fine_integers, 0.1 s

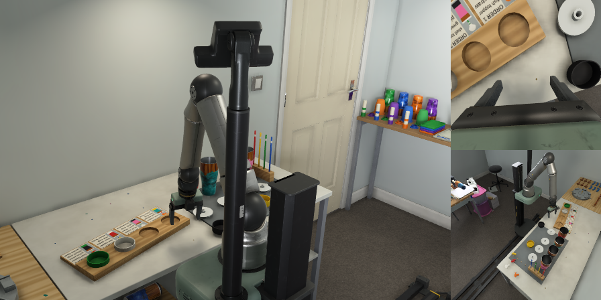R 442 -67 96, 19 -5 -98, -28 -96 -1, 96. Base. Camera -763 798 986, 70 -61 -38, -65 -76 2
44248,-6664,9556,30732,-4340,3100,9572,0,0,0

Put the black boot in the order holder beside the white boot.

42674,-11637,9621,30683,-4737,2693,9572,-1,-2,0
